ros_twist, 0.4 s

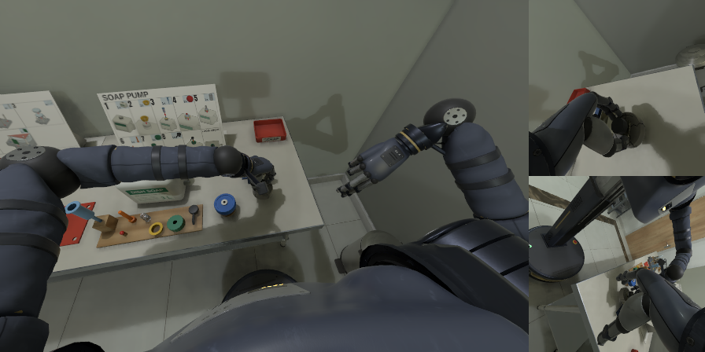R 313 -340 1004, 31 14 -94, -41 91 0, 96, tips 15 -12 123, 24 105 124, 6 106 125, -10 40 66, -21 39 60. L 437 -103 900, 0 1 -100, -49 87 1, 38, tips 15 -20 124, 24 -73 125, 6 -73 125, -10 -41 64, -21 -39 59. Base. Head -16 55. Camera 120 -19 1415, 55 -16 -82, -27 -96 0

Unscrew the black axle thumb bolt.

right_twist: {linear: {x: 0.000, y: 0.000, z: 0.000}, angular: {x: 0.00, y: 0.00, z: 0.00}}
right_gripper: {position: 0.096}
right_thumb: {thumb_x: 0.000, thumb_y: 0.000, thumb_z: 0.000}
right_index: {index_x: 0.000, index_y: 0.000, index_z: 0.000}
right_middle: {middle_x: 0.000, middle_y: 0.000, middle_z: 0.000}
right_ring: {ring_x: 0.000, ring_y: 0.000, ring_z: 0.000}
right_little: {little_x: 0.000, little_y: 0.000, little_z: 0.000}
left_twist: {linear: {x: 0.003, y: -0.001, z: -0.001}, angular: {x: -0.02, y: 0.01, z: -1.18}}
left_gripper: {position: 0.038}
left_thumb: {thumb_x: 0.000, thumb_y: 0.000, thumb_z: 0.000}
left_index: {index_x: 0.000, index_y: 0.000, index_z: 0.000}
left_middle: {middle_x: 0.000, middle_y: 0.000, middle_z: 0.000}
left_ring: {ring_x: 0.000, ring_y: 0.003, ring_z: 0.005}
left_little: {little_x: 0.000, little_y: 0.000, little_z: 0.000}
cmd_vel: {linear: {x: 0.000, y: 0.000}, angular: {z: 0.000}}
head: {pan: 0.00, tilt: 0.00}
